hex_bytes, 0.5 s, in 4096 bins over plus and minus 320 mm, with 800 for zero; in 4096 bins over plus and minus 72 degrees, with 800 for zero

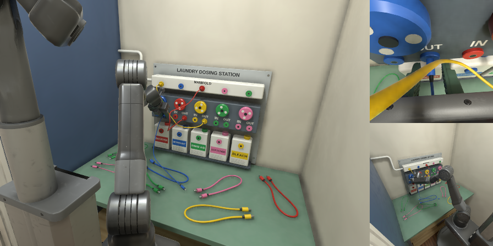R -111 393 1193, 24 71 66, 94 0 -35, 31. Base. Camera 663, 1 35 94, 100 -4 0

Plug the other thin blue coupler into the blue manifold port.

7FF7FC7B3800800800B937FB7FF802
